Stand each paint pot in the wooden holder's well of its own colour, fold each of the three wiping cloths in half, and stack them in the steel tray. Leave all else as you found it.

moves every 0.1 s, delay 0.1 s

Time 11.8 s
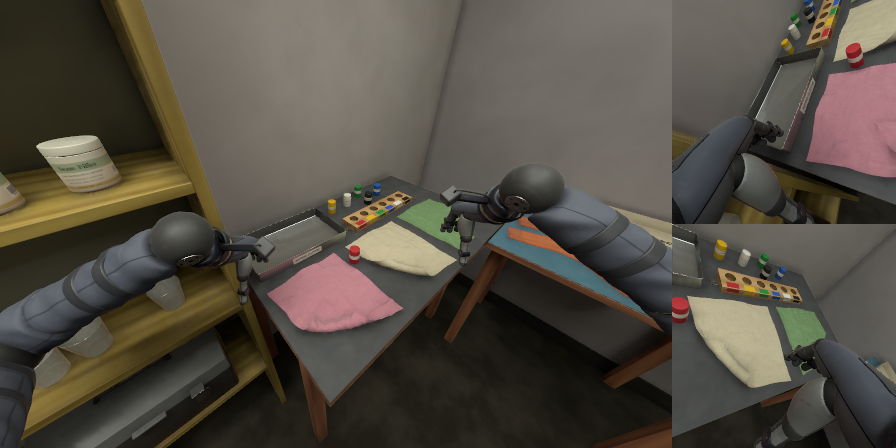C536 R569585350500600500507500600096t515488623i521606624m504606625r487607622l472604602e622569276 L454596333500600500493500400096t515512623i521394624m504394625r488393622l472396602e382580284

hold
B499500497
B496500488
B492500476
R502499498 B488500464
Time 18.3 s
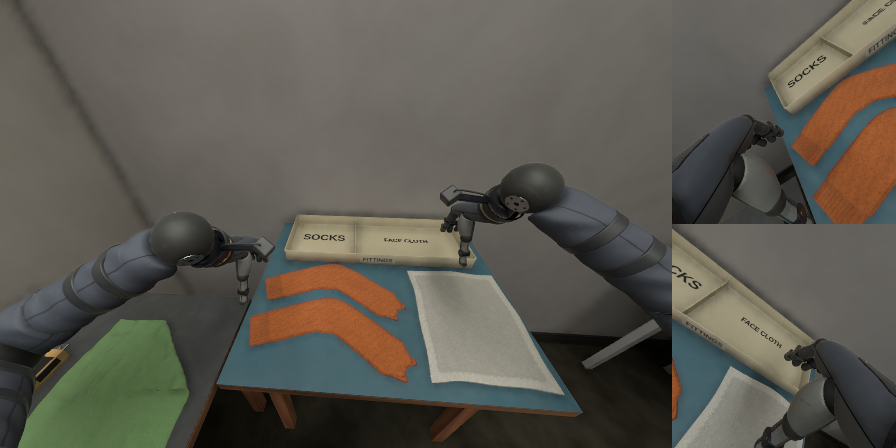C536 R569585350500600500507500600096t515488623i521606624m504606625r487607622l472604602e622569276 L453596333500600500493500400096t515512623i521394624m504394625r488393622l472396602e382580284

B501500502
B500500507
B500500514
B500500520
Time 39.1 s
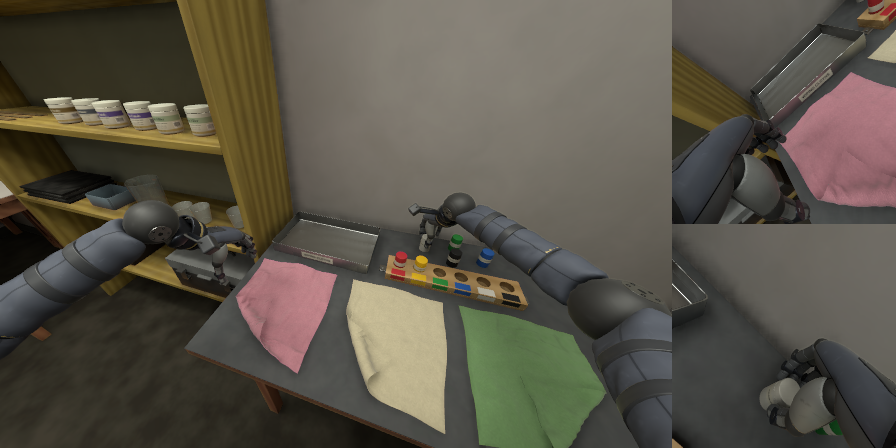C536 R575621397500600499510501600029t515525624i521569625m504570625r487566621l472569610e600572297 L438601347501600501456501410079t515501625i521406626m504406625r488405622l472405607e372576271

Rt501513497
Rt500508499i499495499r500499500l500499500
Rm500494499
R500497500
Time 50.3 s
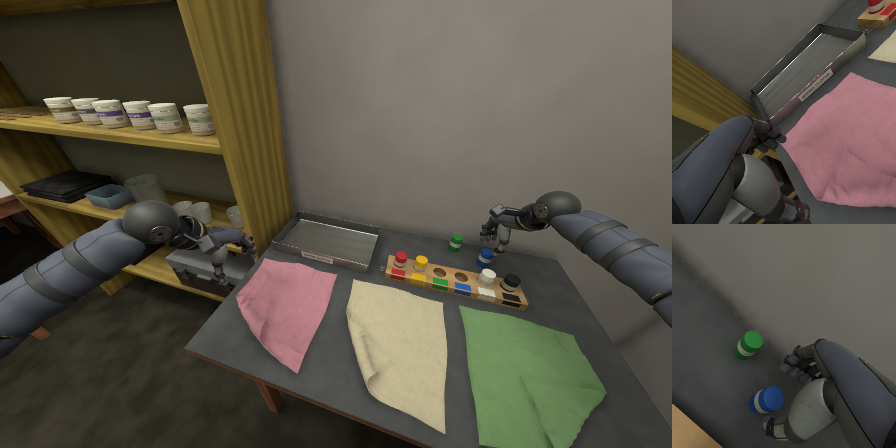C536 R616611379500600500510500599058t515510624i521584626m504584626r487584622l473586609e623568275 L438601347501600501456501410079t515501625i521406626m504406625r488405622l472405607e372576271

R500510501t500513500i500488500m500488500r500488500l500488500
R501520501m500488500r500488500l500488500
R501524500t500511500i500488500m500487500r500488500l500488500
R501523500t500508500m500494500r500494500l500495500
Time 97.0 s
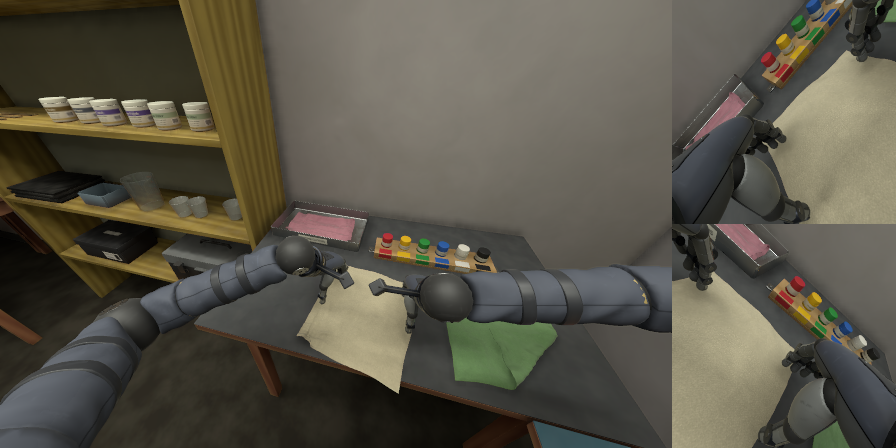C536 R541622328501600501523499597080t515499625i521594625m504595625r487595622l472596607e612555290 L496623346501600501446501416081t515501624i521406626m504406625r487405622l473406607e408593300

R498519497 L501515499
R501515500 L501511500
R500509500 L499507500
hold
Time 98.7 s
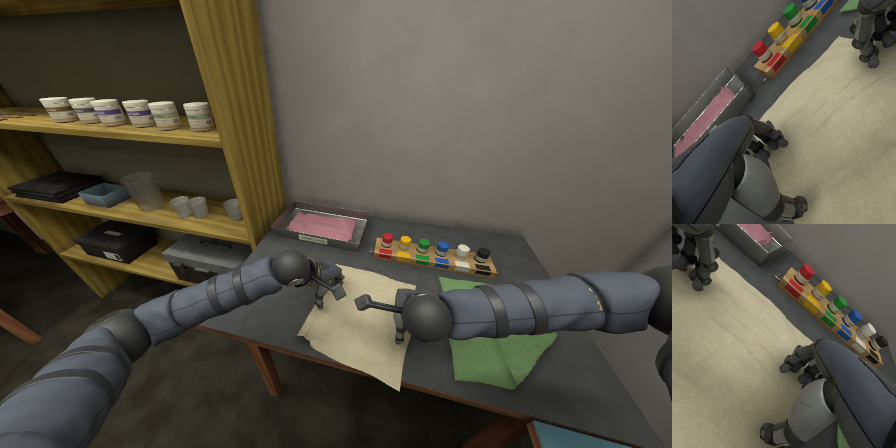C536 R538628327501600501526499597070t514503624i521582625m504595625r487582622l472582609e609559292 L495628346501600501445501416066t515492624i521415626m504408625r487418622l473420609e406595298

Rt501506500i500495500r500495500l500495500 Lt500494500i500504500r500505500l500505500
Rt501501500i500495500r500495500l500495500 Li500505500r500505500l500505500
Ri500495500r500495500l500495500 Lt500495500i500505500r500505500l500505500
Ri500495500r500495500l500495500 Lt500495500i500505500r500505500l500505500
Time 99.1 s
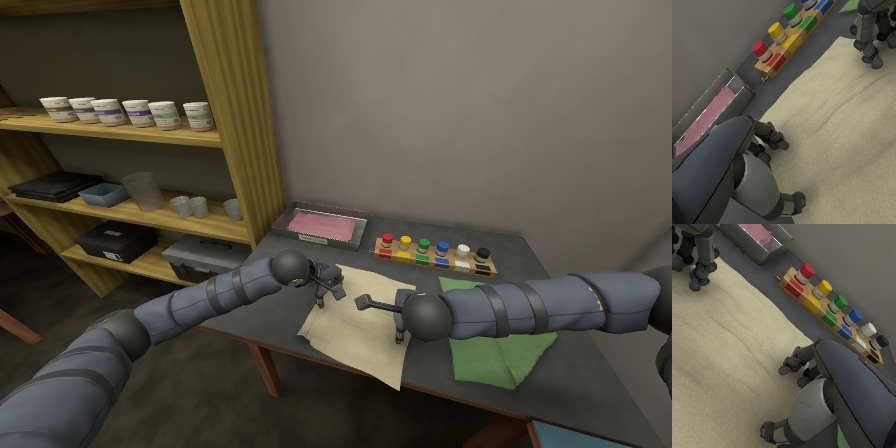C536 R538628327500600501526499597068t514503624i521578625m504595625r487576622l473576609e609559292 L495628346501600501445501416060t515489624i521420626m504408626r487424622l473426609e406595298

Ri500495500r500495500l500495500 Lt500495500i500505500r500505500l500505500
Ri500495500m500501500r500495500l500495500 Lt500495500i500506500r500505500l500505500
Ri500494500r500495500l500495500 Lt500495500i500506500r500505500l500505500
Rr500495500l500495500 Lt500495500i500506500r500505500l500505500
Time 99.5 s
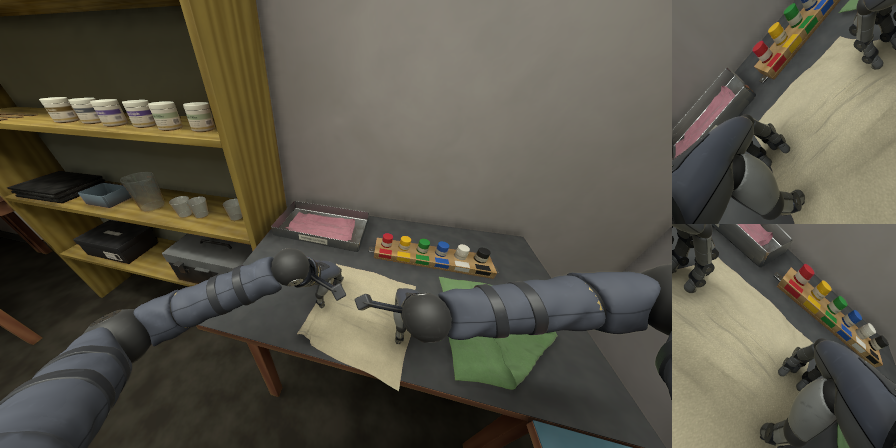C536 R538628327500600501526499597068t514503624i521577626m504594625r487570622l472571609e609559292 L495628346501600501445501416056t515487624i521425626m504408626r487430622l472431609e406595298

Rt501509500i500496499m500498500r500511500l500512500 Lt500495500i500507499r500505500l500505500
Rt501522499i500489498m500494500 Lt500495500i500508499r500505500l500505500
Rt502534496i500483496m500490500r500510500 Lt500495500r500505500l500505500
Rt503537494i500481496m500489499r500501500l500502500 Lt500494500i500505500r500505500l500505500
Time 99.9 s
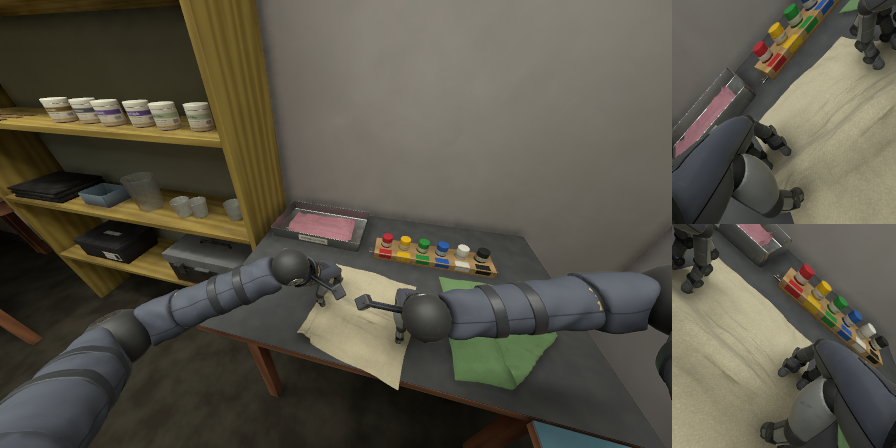C536 R538628326500600501526499597058t514509624i521571625m504592625r487578622l472579609e609559292 L495628346501600501445501416049t515484624i521432625m504408626r487437622l472438609e406595299

Rt503533492i500485496m500487498r500494500l500494500 Lt500494500i500504500r500505500l500505500
Rt502519493i500487497m500485498r500490500l500489500 Li500504500r500505500l500505500
Rt501511497i499489498m500486499r500489500l500489500 Lt500498500i500505500m500499500r500505500l500505500
Ri499489498m500489500r500491500l500492500 Li500504500r500505500l500505500
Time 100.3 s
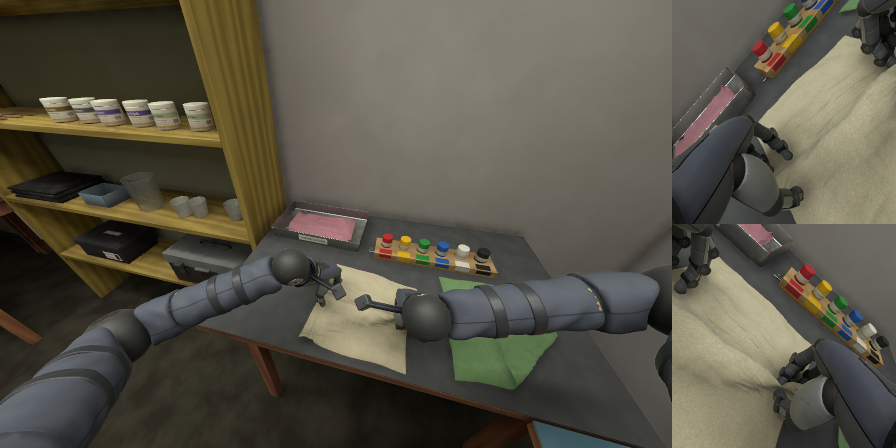C536 R538629327501600501526499597010t517542618i521556622m504578624r487571622l472572609e609559292 L495628346501600500445501416046t515483625i521437625m504407626r487443622l472445609e406595298

Rt501511496i499487496m500492499r500493500l500494500 Li500505500r500505500l500505500
Rt502513494i499485495m500493499r500494500l500494500 Li500505500r500505500
Rt502515494i499484495m500494500r500494500l500494500 Li500505500r500505500l501503500
Rt502516494i499483495m500495500l500495500 Li500506500r500505500
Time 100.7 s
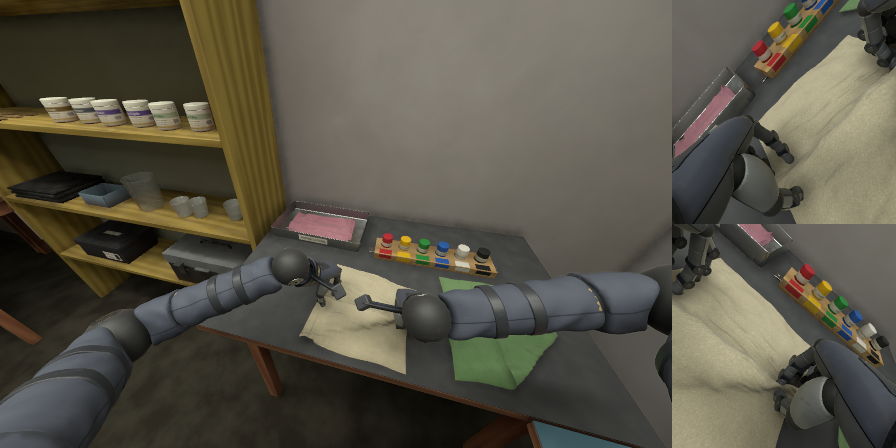C536 R538629327500600501526499597005t516542620i520554624m504568623r487563622l472565610e609559292 L495628346501600500445501416044t515483625i521441626m504407626r487448622l472450609e406595298

Rt503517493i500483494m500496500r500496500l500496500 Li500507500
Rt504519492i501481493m500496500r500495500l501496500 L500504500i500508499
Rt505521491i503480493m500496500l501496500 Lt501489498i500507497m500502499r500481500l498487501
Rt505522490i502480492m500496499r500496500l500496500 Lt502476494i499512494m500507499l500480500
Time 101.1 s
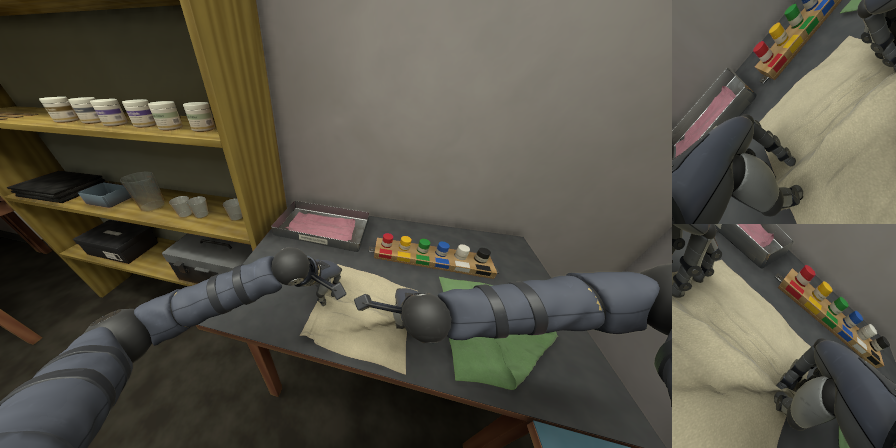C536 R538628327500600501525499597002t514541621i517553625m504563623r487557622l472559610e609559292 L495628347501600501445501416041t515482625i521445627m504407626r487453622l473451609e407595298

Rt504523489i499479491m500496499r500496499l500496500 Lt503466490i498517492m500510499
Rt504524489m500497499r501496499l500496500 Lt503471489i499515493m500510499l501491499
Ri497479490 Lt502477491i500515494m500509500r500501500l500499499
Rt504525489i497479490m500498500r500498500 Lt504477491i502517494m500508500r500503500l500503500
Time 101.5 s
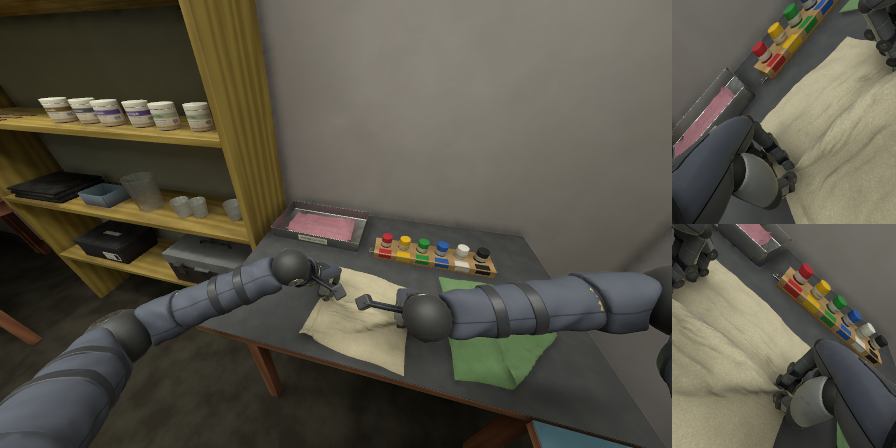C536 R539628327501600501526499597000t515540622i521551626m504558622r487552621l472554610e609559292 L495628346501600501445501416017t515465622i517451624m504415624r487434622l473432609e406595298

Rt504525488m500497500r500498500l500499500 Lt504475490i501518493m500507500r500504500l500504500
Rt504525488l500499500 Lt503474489i500519491m500506499r500504500l500504500
Rt504526488m500497499r500498500l500498500 Lt503474489i498519491m500505499r500504500l500504500
Lt504474489m500505500r500504500l500503500
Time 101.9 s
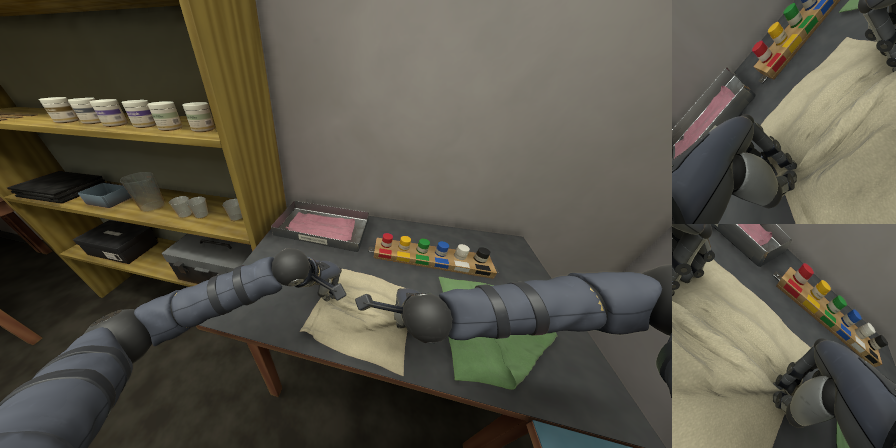C536 R539628327501600501526499597000t515541622i522551626m504558623r488550621l472552610e609559292 L495628346501600501445501416012t515464622i521452625m504421624r487438622l472436609e406595298

R499502500m500497499 L499501500t504474489m500503500l500503500
R499500500r500499500 L499499500t504474489m500503500r500503500
R499498500 L499497501l500502500
R499492500 L499491501t505475488m500503499r500502500l500502500
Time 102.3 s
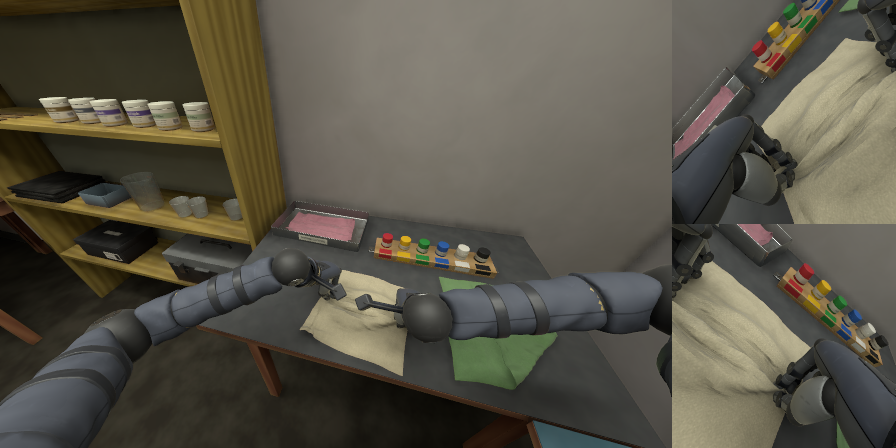C536 R538628326500600501526499597000t515542622i522551626m504558623r487549622l472551610e609558292 L495628346501600500445500416007t514460622i522451625m504426624r487442622l472440609e406595298

R500485500t504526487 L500485500t505476489r500502500l500502500
R501480500 L500480500m500502500
R501479500 L500479500
R500487500 L500487500t506477488l500501500
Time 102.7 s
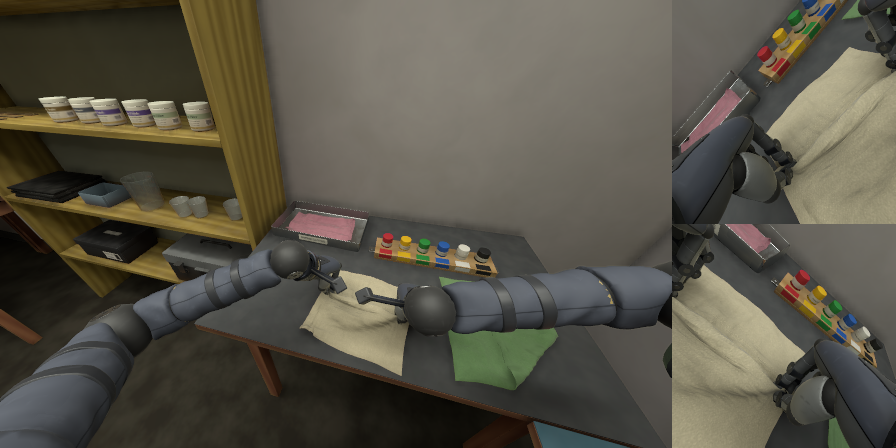C536 R538622326500600501526499597000t515542622i522551626m504558623r487549622l472551610e610555291 L495622346501600500445501416003t513457621i522450625m504428623r487444622l472442609e407593300

R500496500 Lt506476489m500501500r500501500
L499500500l500501500
hold
Lt506477488m500501499r500501500l500501500
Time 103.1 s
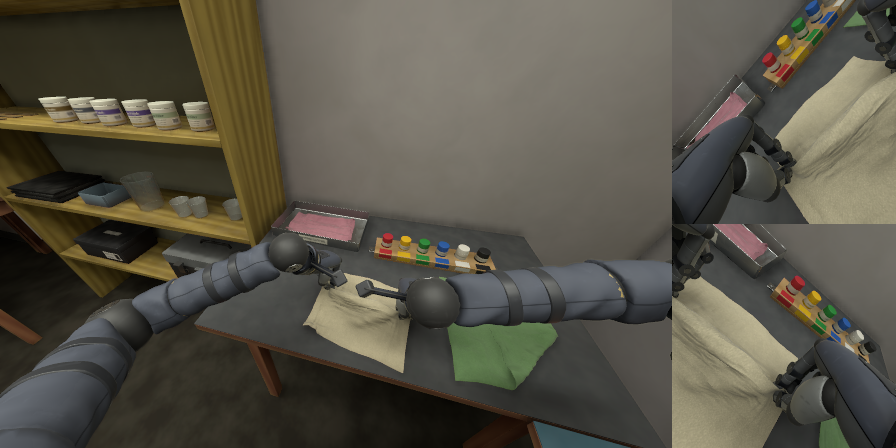C536 R538619326500600501526499597000t515542622i522551626m504558623r487548622l472551610e610553291 L495619346501600500445500416001t513456622i522450626m504429624r487445622l472443609e407591301

R500491499501499500500 L500490500501501500500m500501500
R500473499503499500500 L499473500503501499500
R501461499504499499500 L499460500503502498500t508481490e497482507
R500457499503499499500 L499456499503502497500t507490495i498514493l500501500e497479508
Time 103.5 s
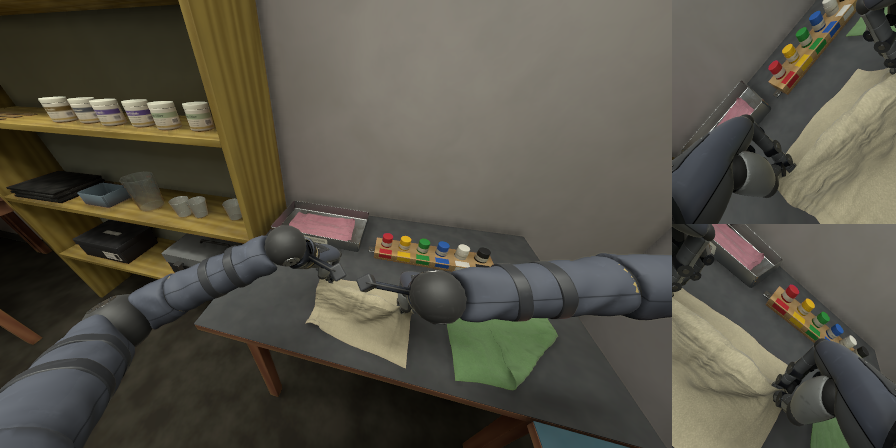C536 R538609326501600504524496597000t515542622i522551626m504558623r487548622l472551610e611548289 L495609346502600503444504417000t511445616i521458623m504430624r487446622l472444609e406587302

R495458500503499499500 L495457499503502497500r500501500
R488460502504498499500 L487459500503501498500t504515508i500495502m500500502r500504500l500503500
R477466505504497499500 L474466501503499498500t505512508i501492503m500502502r500503500
R464475508502495499500 L460476501502496499500
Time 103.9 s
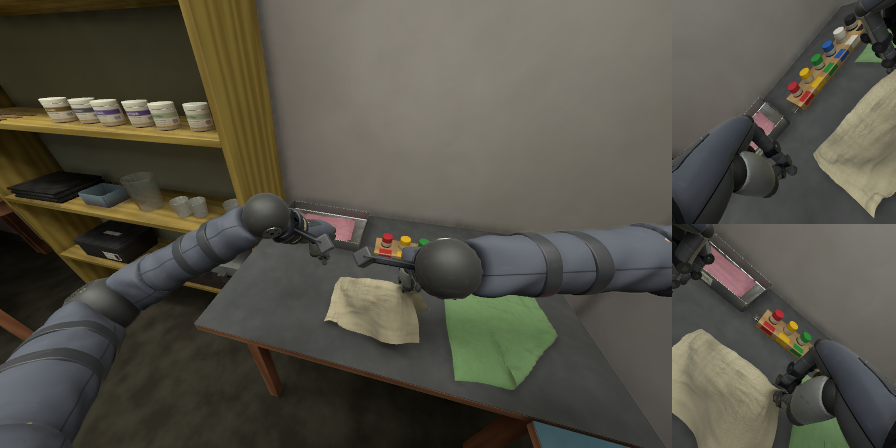C536 R533592327502599510521490597000t515542622i522551626m504558623r487548622l472551610e607539291 L488591346506599508444510418000t510451621i520455624m504430625r487449622l472446609e401579303

R454483511501494499500 L451484502501494499500t505506504m500505500
R450488512501494500500 L448489502500494499500m500505500
R460492509501495500500 L458494502500496500500m499505500
R482497504 L481497501t504506502i501496501m499505500
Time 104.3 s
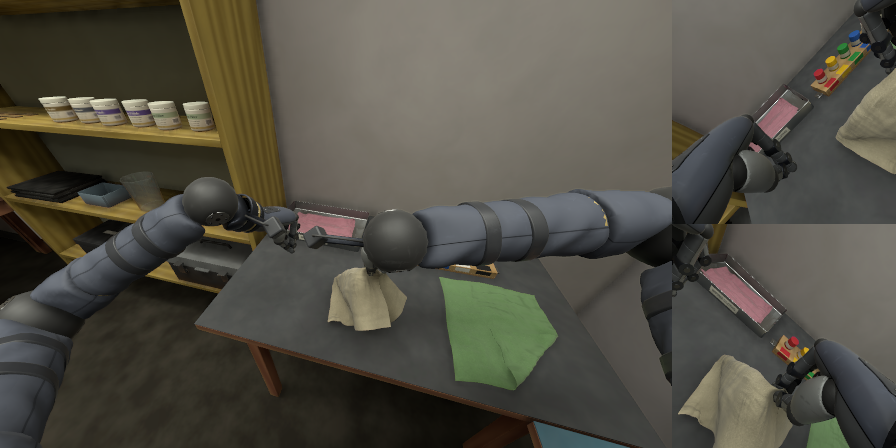C536 R514586332502599511512489599000t515542622i522551626m504558623r487548622l472551610e591535300 L468586347506599510450512414000t510451622i521453625m504436626r487449622l472447609e387576292

R498500501 L498499500m500505500
L503500500m500506500
Lm500506500
L499500500500499500500i501495502m500506500
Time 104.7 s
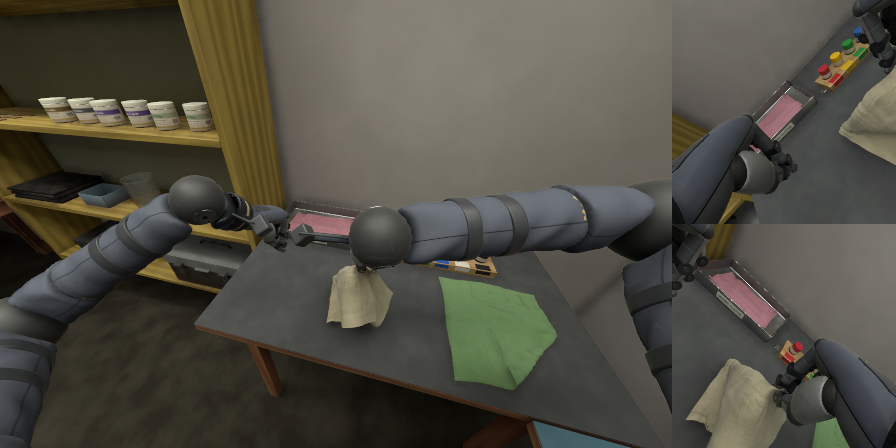C536 R513586332502599511512488599000t515542622i522551626m504558623r487548622l472551610e589535301 L467586347506599510450511414000t510453623i521454624m504442626r487449622l472447609e386576291

Lt503504501m500506499
Li501496502m500502499
Lt503501500i501498501m500502499
Lt503498499i500501500m500501499
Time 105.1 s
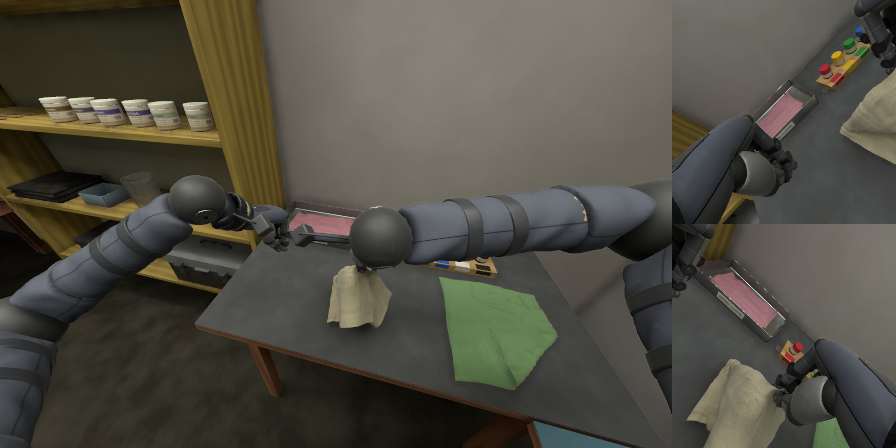C536 R513586332502599512512488599000t515542622i522551626m504558623r487548622l472551610e590535301 L467586347506599510451511413000t511456623i522450625m504445626r487449622l472447609e386576292

hold
hold
hold
hold
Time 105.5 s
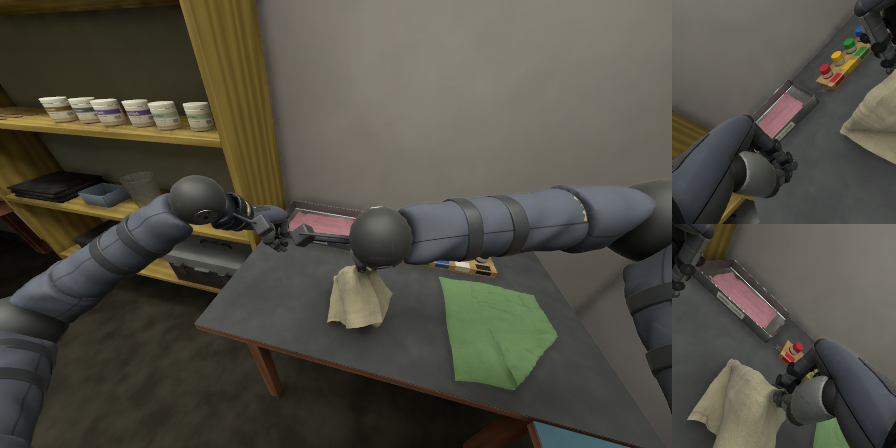C536 R513586332502599512512488599000t515542622i522551626m504558623r487548622l472551610e590535301 L467586347506599510451511413000t511456623i522451625m504445625r487449622l472447609e386576292

hold
hold
hold
hold
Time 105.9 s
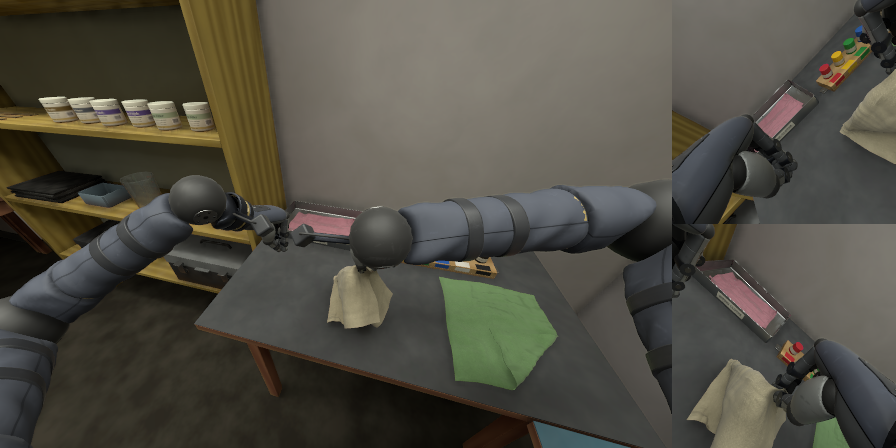C536 R513586332502599512512488599000t515542622i522551626m504558623r487548622l472551610e590535301 L467586347506599510451511413000t511456623i522451625m504445625r487449622l472447609e386576292

hold
hold
hold
hold
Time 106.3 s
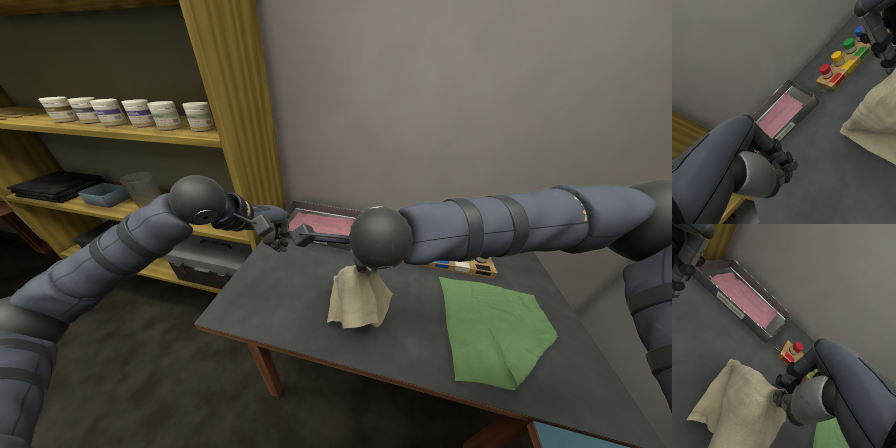C536 R513586332502599512512488599000t515542622i522551626m504558623r487548622l472551610e590535301 L467586347506599510451511413000t511456623i522451625m504445625r487449622l472447609e386576292

hold
hold
hold
R512505501499501500500 L510507503499501501500i501499500
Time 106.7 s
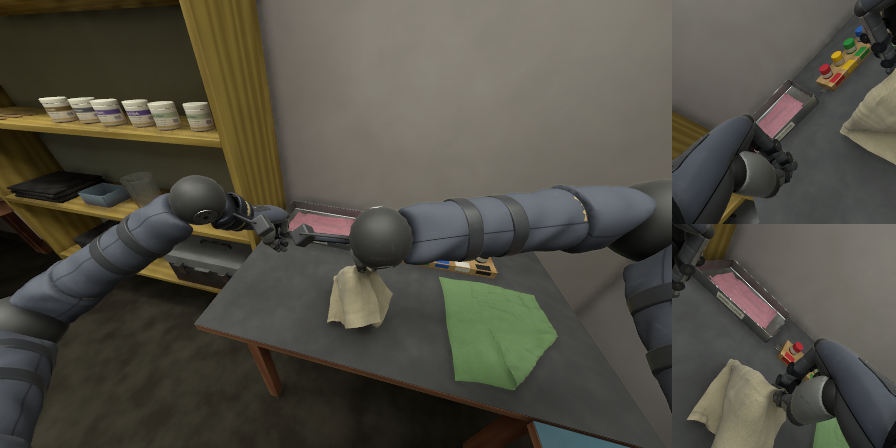C536 R513586332502599512512488599000t515542622i522551626m504558623r487548622l472551610e590535301 L467586347506599510451511413000t511456623i522451625m504445625r487449622l472447609e386576292

R525510503 L519514507t502505501i502492502m500496500r500494501l499494501
R531512504499501501500 L524516509498502501500t502520502i502478503m500482501r500486501l498482502
R530513504498502501500 L524516508498502501500t501533501i501469502m500478500r499468500l500471501
R527513504 L523516508498501501500t501530500i500470501m501477500r501475499l502479500
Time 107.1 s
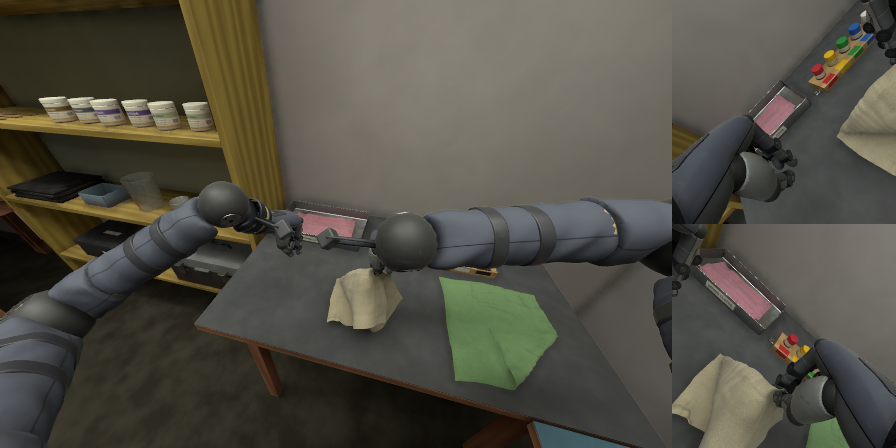C536 R523590333501600510514490599000t515542622i522551626m504558623r487548622l472551610e598538297 L475591350504600507449508414014t513467624i524441628m503435626r487440623l470436611e391578296

R525514505499502500500 L522517507498501501500i499481497l502485498
R524516505499502500500 L522516508499502502500i498490498m500492500r501493499l501492498
R523517506499501500500 L523516508499502502500t501502500
R523517506498501500500 L523516508498502501500i499499499
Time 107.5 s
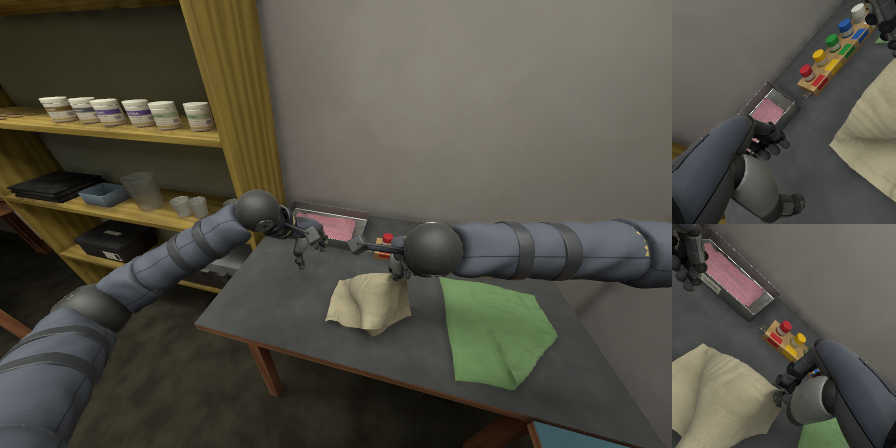C536 R535598336501600507516492598000t515542622i522551626m504558623r487548622l472551610e610544290 L486600354502600504447504416060t514491624i522416626m504416626r488416622l472414609e403582303

R522517506498502501500 L522516508498502501500i499500499
R521518507 L522516508498501501500
R520517507499502500500 L521515507499501501500
R512510504 L513509504
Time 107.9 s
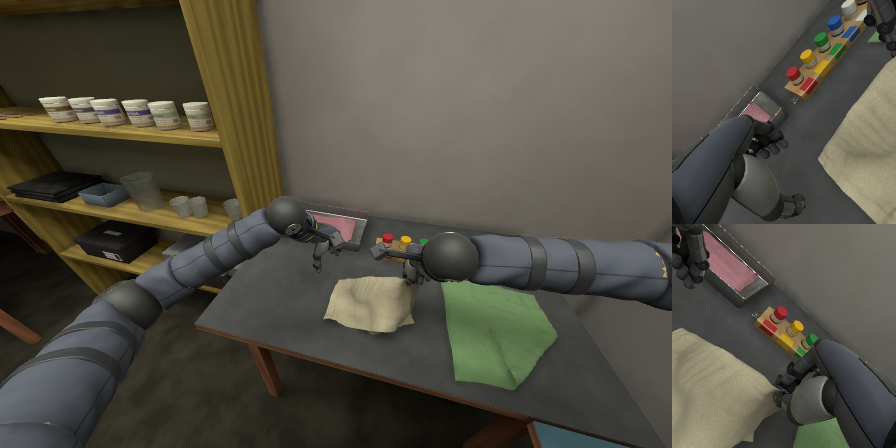C536 R545606339501600505519495598000t515542622i522551626m504558623r487548622l472551610e616548285 L496607357500600501445501417060t514491624i521416625m504416626r488416622l472413609e412585307

R503503501
hold
hold
L500500500
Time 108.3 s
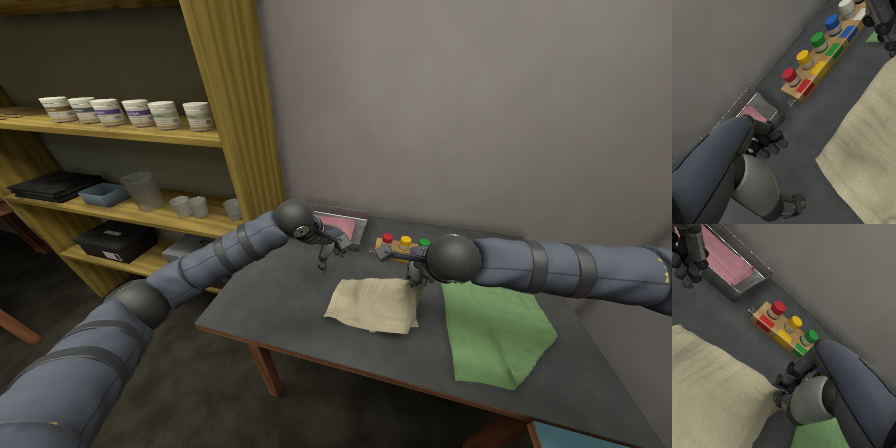C536 R546606339501600505519495598000t515542622i522551626m504558623r487548622l472551610e617549285 L497608358500600501444501417060t514491624i521416625m504416626r488416622l472413609e414585307

hold
R500499499
L500499499
R500499499
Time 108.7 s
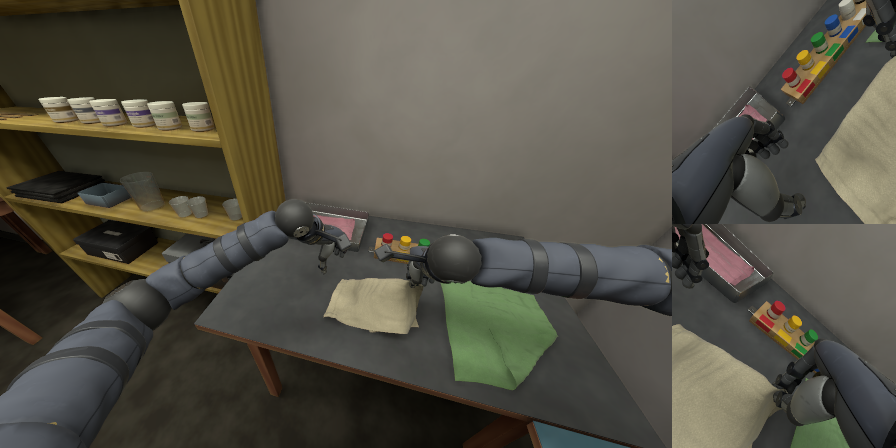C536 R546606339501600505519495598000t515542622i522551626m504558623r487548622l472551610e616549285 L497608358500600501444501417060t514491624i521416625m504416626r488416622l472413609e413585307

L501499500
hold
hold
R500500500 L514512502499500500500t501494500i500505500m500505499r500505500l500506500
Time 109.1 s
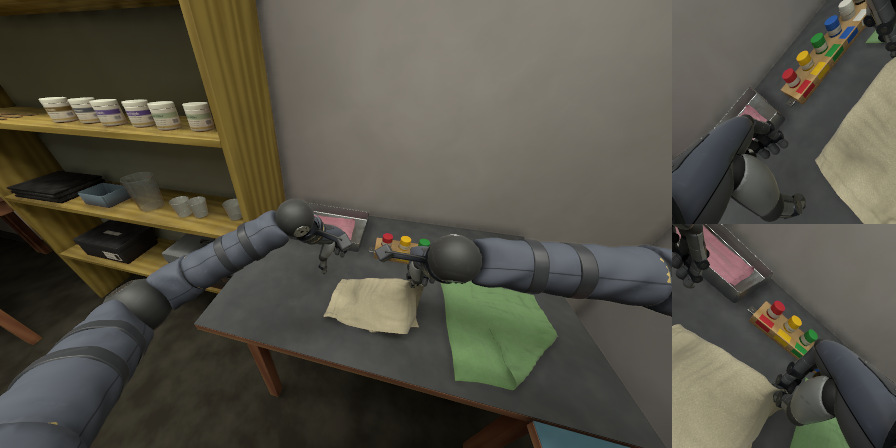C536 R546606339501600505519495598000t515542622i522551626m504558623r487548622l472551610e616549284 L497607358500600501444501417060t514491624i521416625m504416626r488416622l472413609e413585307

L529525503
L532530503500499500500t500494500i500505500m500505500r500505500l500505500
L527530503t500499500i500501500m500500501r500504500l500502500
L515529502t500492500i500504500m500502500e512511498
